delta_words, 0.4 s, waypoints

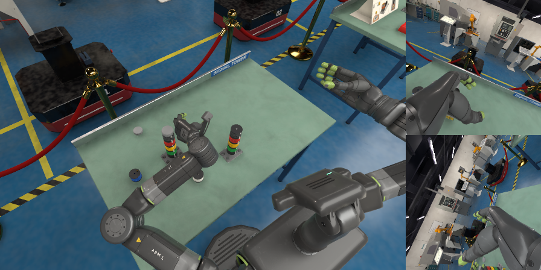R 338 407 472, -93 -7 35, 32 27 91, 96, tips 15 -12 123, 21 106 124, 4 106 125, -13 107 122, -28 104 102. L -29 675 523, 29 57 77, 94 -1 -35, 64, tips 15 -7 124, 24 -86 125, 6 -86 125, -10 -41 66, -22 -39 59. Base. Camera 970, 1 83 56, 100 -1 0

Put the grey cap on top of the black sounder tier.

R right 0 L left 22 up 7 tipaway 0 close 1t500499500i500500500m500500500r500500500l500500500 B500500500
